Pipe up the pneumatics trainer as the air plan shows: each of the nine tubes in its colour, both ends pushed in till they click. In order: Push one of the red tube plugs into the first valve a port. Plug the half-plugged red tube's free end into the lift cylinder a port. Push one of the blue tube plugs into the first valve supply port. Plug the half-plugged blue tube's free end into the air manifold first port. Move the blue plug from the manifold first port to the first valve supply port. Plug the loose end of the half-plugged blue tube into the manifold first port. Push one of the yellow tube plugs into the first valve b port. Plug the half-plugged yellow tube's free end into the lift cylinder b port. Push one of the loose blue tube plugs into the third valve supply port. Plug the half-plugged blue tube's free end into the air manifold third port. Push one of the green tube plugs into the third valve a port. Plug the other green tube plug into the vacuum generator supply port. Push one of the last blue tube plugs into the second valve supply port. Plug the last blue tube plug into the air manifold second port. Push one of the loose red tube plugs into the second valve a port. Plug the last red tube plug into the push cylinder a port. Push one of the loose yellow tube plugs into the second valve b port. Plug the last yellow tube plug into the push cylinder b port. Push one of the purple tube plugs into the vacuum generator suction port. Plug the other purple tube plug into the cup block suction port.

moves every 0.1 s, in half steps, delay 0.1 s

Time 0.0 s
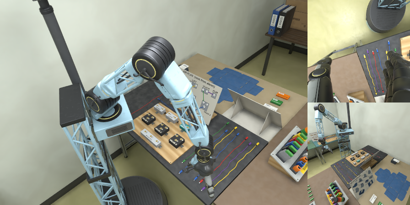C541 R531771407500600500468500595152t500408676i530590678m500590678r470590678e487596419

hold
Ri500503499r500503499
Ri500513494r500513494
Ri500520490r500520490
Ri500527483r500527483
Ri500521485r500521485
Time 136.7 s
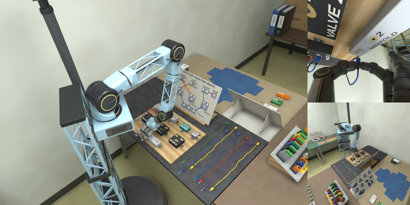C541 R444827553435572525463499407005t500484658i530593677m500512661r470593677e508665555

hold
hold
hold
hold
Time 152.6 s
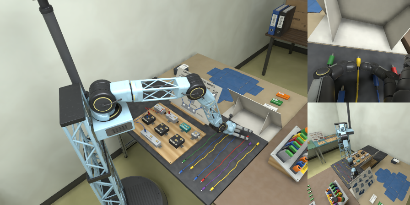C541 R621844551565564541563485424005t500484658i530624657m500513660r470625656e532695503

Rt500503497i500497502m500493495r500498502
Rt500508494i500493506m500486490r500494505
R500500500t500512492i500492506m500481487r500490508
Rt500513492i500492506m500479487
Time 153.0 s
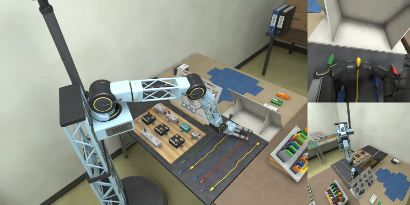C541 R622844551565564541563485424005t500483658i530621660m500512660r470624658e532695503

R500490500t500512493i500492506m500481489r500492506
R500478500499500504500t500513492i500492505m500479487r500492506
R498456500496502511500i500492505m500481488r500492506
R495438495490506522500t500510494i500492505m500484491r500492505
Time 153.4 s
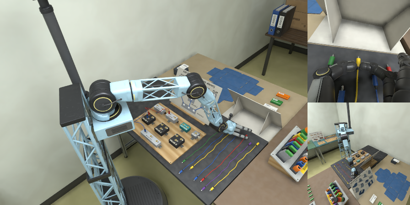C541 R622842551564564541563485424005t500483658i530611667m500512660r470614666e533693503

R488416489484510528500t500509495i500492505m500486492r500492505
R477404483481512533500t500510494i500492505m500484491r500492505e502370492
R470396478481512535500t500512493i500491504m500482489r500492505e493364493
R467392473483510535500t500513492m500480487r500494503e482368511
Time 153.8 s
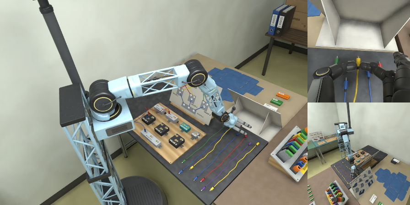C541 R619827549555578531560489421005t500483658i530601673m500512660r470604672e533670504

R464390475481510535500i500496502r500497501e472376529
R463384470477514534500r500498500e463380532
R461374470479516537500r500497501e459384531
R461370462477516536500e457394524
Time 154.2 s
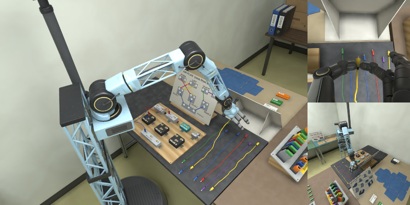C541 R610801542535593514554492416004t500483658i530595676m500512660r470598675e526638508

R459370468479516537500e458408518
R457374467479516537500
R459372468479516535500
R459372470479516535500
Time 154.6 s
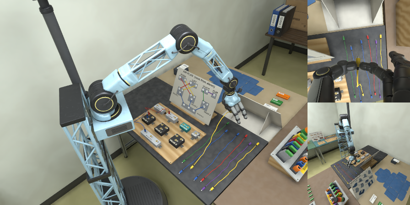C541 R602779535515599500547493412004t500483658i530595676m500511660r470596676e519624510

R458370476481516533500
R456370483484516531500
R455370489484516530500e473458501
R455372499484516530500e477466504
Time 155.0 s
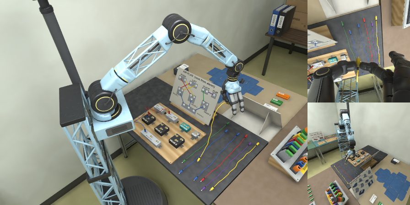C541 R592752530493599488538491408004t500483659i530595676m500511660r470596676e511611512

R453374511486514530500e478472508
R452376527488514528500e477476512
R449380543489514524500e479480516
R441398562491512525500
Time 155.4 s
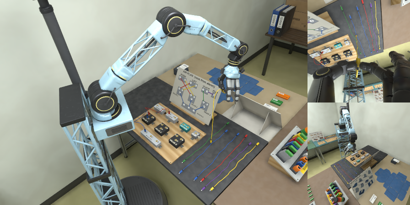C541 R582726531474595481530489405005t500483659i530595676m500512660r470596676e505603513

R431416580493510523500
R423438591495510524500
R416452598498512522500
R412464599500510520500
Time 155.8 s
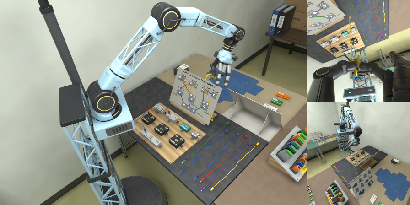C541 R568708546459589480523489403005t500483659i530595676m500512660r470596676e500599518

R411470601502508519500e486496518
R409478602505508517500e489496514
R411484601507508516500
R409486602507508516500
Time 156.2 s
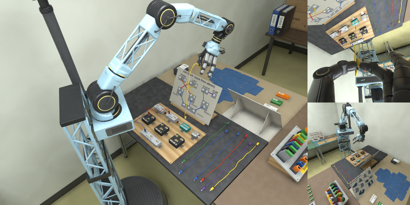C541 R547701569446583484518493402005t500483659i530595676m500512660r470596676e495597524

R406488604509506514500
R406492604510506512500
R407494602512506511500
R407496602512506511500
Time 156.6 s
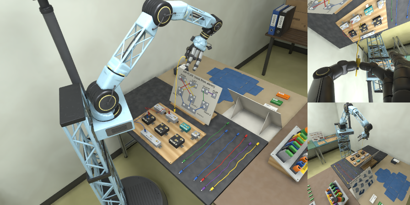C541 R528699590439579491514499401005t500483659i530595676m500512660r470596676e489595530

R408498604513504509500
R408502604513504509500
R406502604513504507500
R407504602513504507500e483504525
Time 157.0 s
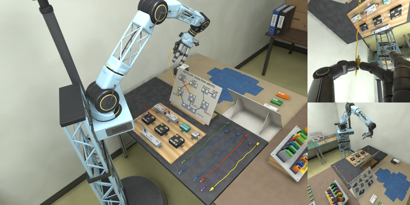C541 R511699609435576498512507401005t500483659i530595676m500512660r470596676e486595535

R407504602515504507500
R409508602515504507500
R408510604513504505500
R406512604513504505500
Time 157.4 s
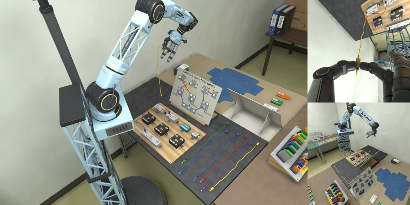C541 R492700630432573505509516402005t500483659i530595676m500511660r470596676e482597541

R407516602511506504500
R409522601512506502500
R409528601512504502500
R409536601510504502500
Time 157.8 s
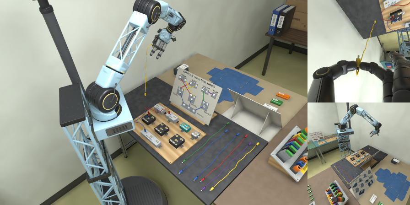C541 R473703651430570512506523403005t500483659i530595676m500511660r470596676e477601550

R413546599510506502500
R419562590508506502500
R428580576506506501500
R441604550506508501500
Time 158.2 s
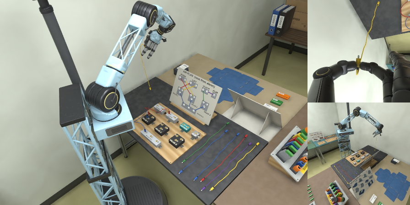C541 R455712671429568518504529404005t500483659i530595676m500511660r470596676e473610562

R456622518504510501500
R474626475500510502500
R489618443498510502500
R500608416496510499500
